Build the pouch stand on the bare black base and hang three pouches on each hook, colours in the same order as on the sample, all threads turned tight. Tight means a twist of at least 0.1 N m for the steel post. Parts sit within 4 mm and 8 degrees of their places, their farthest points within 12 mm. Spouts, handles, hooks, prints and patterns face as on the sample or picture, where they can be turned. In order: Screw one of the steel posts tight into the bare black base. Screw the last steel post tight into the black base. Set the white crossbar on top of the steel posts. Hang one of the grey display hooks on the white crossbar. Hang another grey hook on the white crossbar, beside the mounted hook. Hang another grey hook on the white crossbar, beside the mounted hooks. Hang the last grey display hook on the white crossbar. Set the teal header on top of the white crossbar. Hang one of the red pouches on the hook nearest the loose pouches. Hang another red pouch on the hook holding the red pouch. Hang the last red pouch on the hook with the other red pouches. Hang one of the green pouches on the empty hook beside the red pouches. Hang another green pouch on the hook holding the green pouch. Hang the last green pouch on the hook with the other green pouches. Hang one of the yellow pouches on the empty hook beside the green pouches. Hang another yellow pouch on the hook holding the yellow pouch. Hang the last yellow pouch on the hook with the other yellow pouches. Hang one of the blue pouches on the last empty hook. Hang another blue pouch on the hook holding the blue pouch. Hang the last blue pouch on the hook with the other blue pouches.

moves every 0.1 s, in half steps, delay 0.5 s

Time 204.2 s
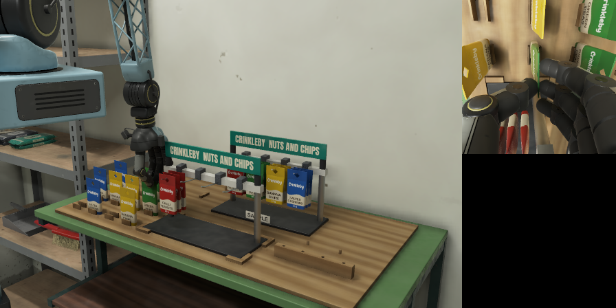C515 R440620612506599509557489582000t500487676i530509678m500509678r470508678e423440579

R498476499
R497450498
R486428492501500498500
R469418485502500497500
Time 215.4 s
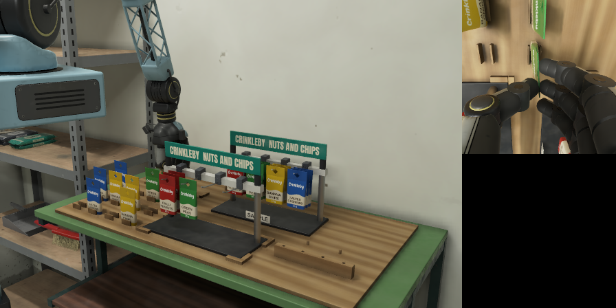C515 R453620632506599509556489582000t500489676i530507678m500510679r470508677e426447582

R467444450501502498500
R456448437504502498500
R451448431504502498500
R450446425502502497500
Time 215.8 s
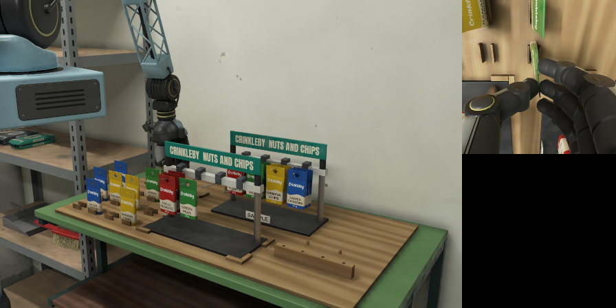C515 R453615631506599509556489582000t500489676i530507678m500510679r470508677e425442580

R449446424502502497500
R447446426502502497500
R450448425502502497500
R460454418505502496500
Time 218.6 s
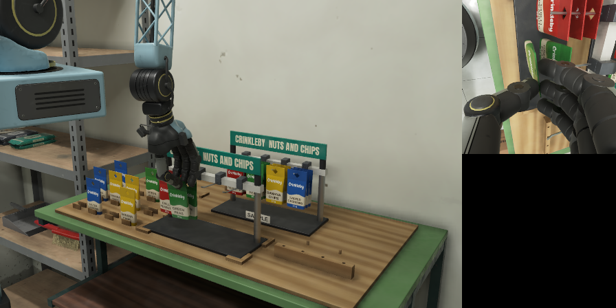C515 R468603563519595524559469575000t500489676i530506678m500510679r470508677e454423558

R514504518
R514502518
R513502519
R512502518
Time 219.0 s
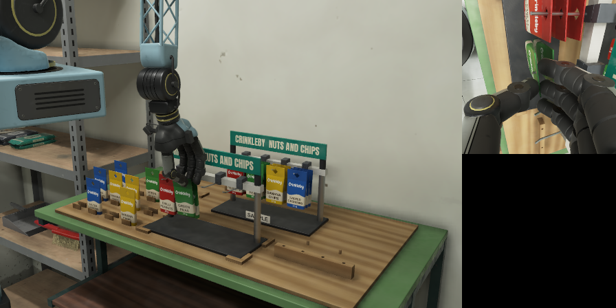C515 R470604567519595524559469575000t500489676i530506678m500510679r470508677e454423558

R507500510
hold
hold
R500500500
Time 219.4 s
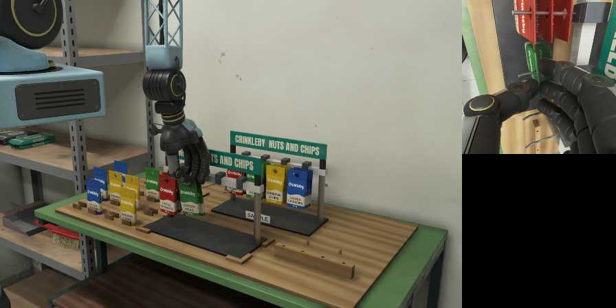C515 R473605572519595524559469575000t500489676i530506678m500510678r470508677e455424558

hold
hold
hold
hold
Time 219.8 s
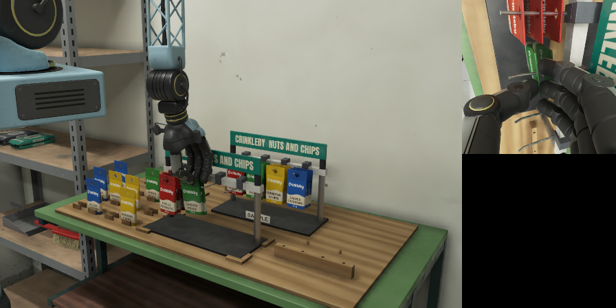C515 R474605573519595524559469575000t500489676i530506678m500510678r470508677e455424558

hold
Rt500502499i500500499m500496499
R502498501t500501500i500500499m500499500
Rt500499500i500501500m500501500
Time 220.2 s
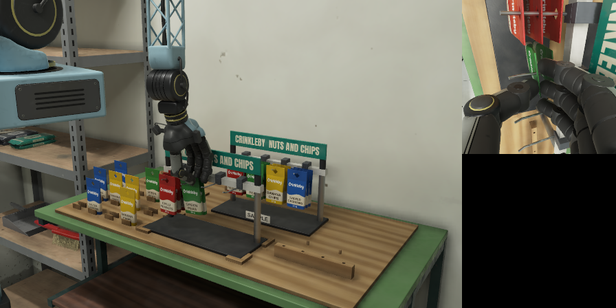C515 R474605573520595524559469575000t500489676i530506678m500510678r470508677e455424558

Rr500501500
Rt500499500i500502501m500501500r500502500
Rt500499499r500503500
Rt500495499i500505500m500504499r500505500
Rt500494500i500508500m500505499r500506501
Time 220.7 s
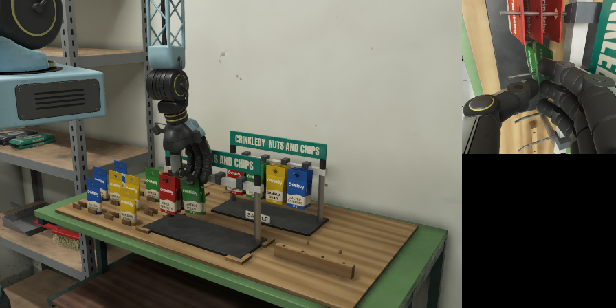C515 R475605573520595524559469575000t500488676i530506677m500511679r470508677e455424558

Ri500508500
hold
hold
Rr500501500
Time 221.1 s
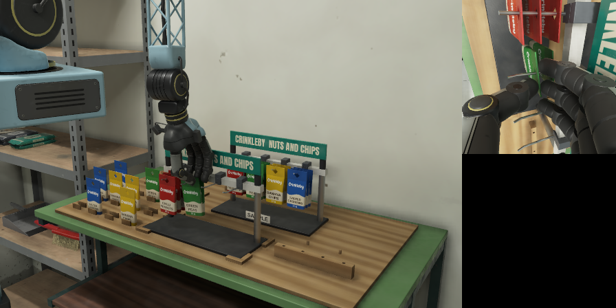C515 R475605573520595524559469575002t500487676i530508678m500512679r470511677e455424558

hold
hold
hold
Ri500502500
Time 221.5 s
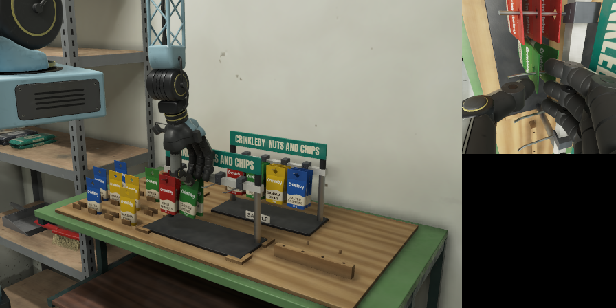C515 R475605573520595524559469575012t500482676i530516678m500516678r470515678e455424558

hold
Ri500502501
hold
hold
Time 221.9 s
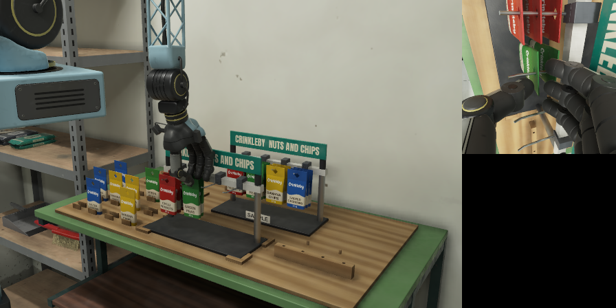C515 R475605573520595524559469575012t500481676i530516678m500516678r470516678e455424558

R498484496
R493462490
R469456488
R443468491499498502500t500499500m500501500r500501500
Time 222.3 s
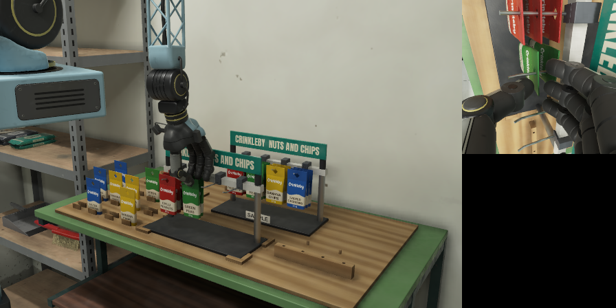C515 R475605573520595524559469575012t500481676i530517678m500517678r470516678e455424558

R422484513t500497500i500502499m500503500r500503500
R412496533496498502500
R410502544i500502500
R410502547498498503500
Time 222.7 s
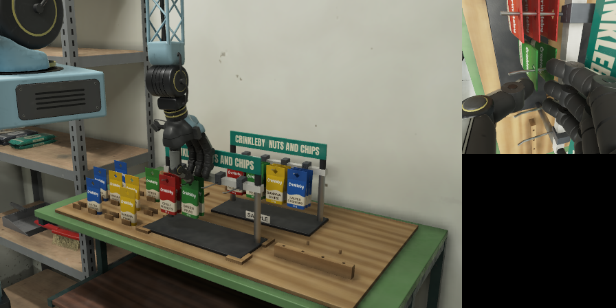C515 R473599572520595524559469575012t500481676i530517679m500517678r470516678e452418554

R412504551498498503500
R416504553496498502500
R423506560496498502500
R433508573496498502500
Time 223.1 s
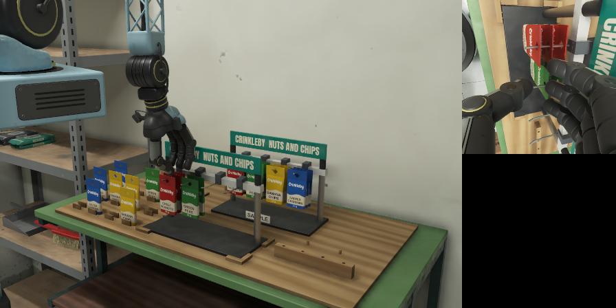C515 R456596576518596523558471576017t500479676i530519678m500519678r470519678e436415559

R458510583498498503500
R480512594498498503500
R500516596498498503500
R512518597498498503500
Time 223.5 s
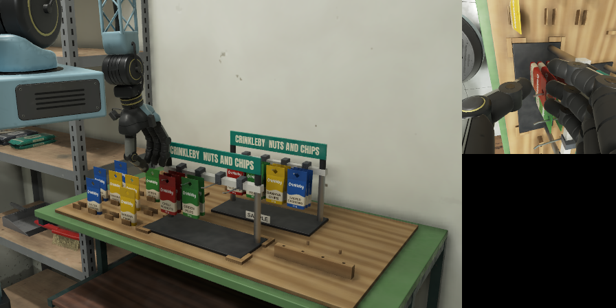C515 R438597587516596521558474577018t500478676i530520678m500519678r470519678e417416564

R519516597499498502500
R520516596499498502500
R519518594499498502500
R519520594499498502500
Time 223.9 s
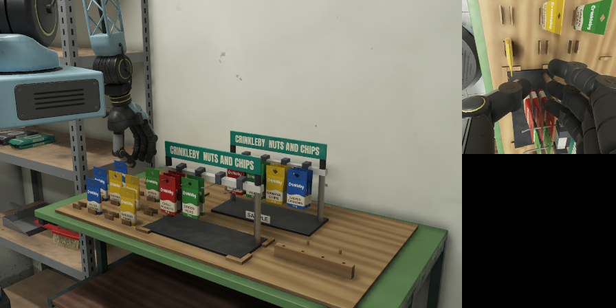C515 R430600606514597519557477579018t500478676i530520678m500519678r470519678e407422569

R515528575499498502500
R510538549
R507530522
R503512507
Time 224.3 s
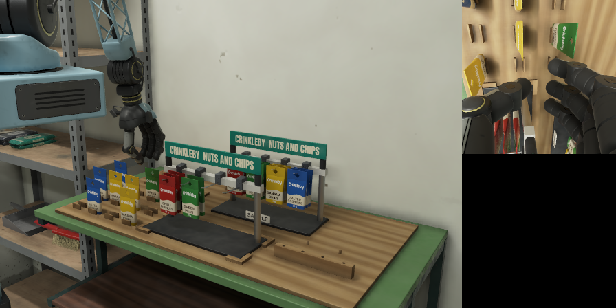C515 R433604627512598517557480580018t500478676i530520678m500519678r470519678e406431576

R500500500
hold
hold
R503506502496498502500
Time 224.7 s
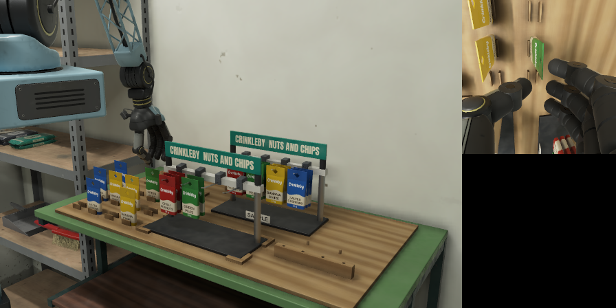C515 R436611641511598515556481581018t500478676i530520678m500520678r470519678e407441581

R505512506490494507500
R507520507490494507500
R505526506492496504500
R500528503496498502500
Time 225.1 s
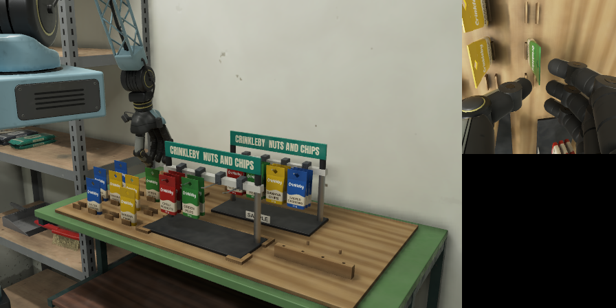C515 R436611641511598516556481581018t500478676i530520678m500519678r470519678e407442581

R500528500499500502500
R503520500
hold
hold
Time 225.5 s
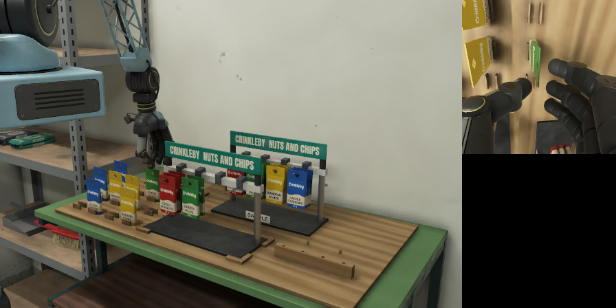C515 R437615643507599510554488583018t500478676i530520678m500520678r470519678e411447583

R498500499t500501500i500499500m500499500
Rt500504500i500495500m500496500r500496500
Rt500505500i500494500m500495500r500495500
Rt500505500i500494500m500495500
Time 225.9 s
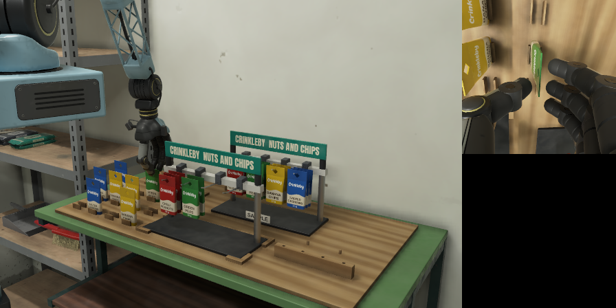C515 R438620643506599509554489584018t500478676i530520678m500520678r470519678e412450585

Rt500505500i500494500m500495500r500495500
Rt500505500i500494500m500495500r500495500
Rt500505500i500494500m500495500r500495500
Rt500505500m500495500r500495500
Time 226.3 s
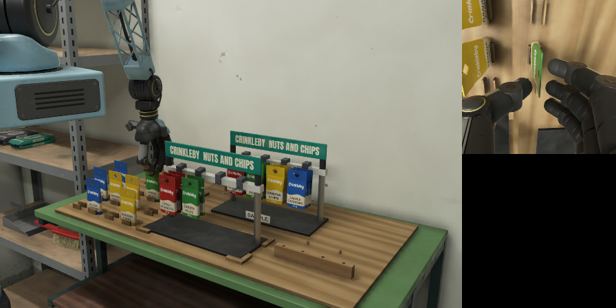C515 R437620643506599509554489584014t500480676i530517678m500518678r470518678e412450585

Rt500501500i500498499m500499500r500499500
Rt500503498i500497498m500499499r500500499
Rt500504497r500500499
Rm500498499
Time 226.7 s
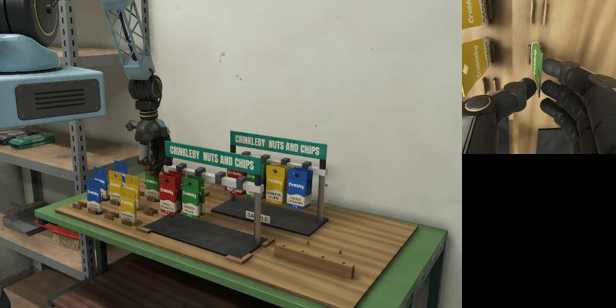C515 R437620643506599509554489584003t500486676i530510679m500512678r470512678e412450585

Rt500505498i500496499m500497499r500498500
hold
Rt500504499i500497499
hold
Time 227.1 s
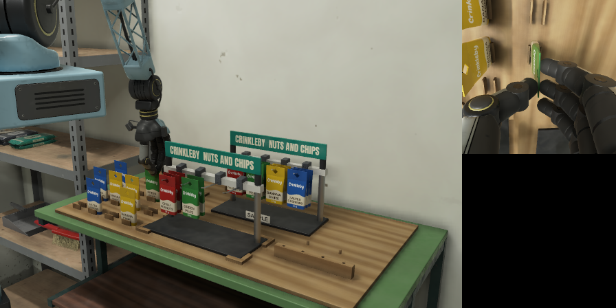C515 R437620643506599509554489584000t500487676i530509678m500510678r470509677e412450585

R501480498
R500452497
R494430488
R485420477501502498500
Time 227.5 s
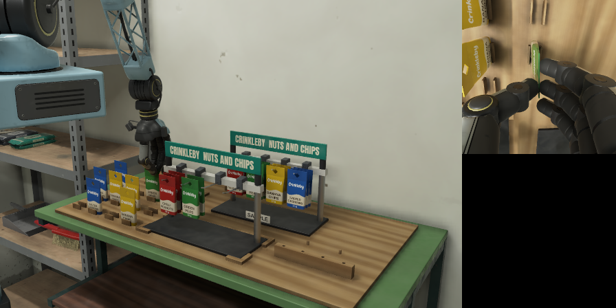C515 R437620643506599509554489584000t500488675i530508678m500510678r470508677e412450585

R480414466502502497500
R476408461504502498500
R475406455
R479408450501502498500
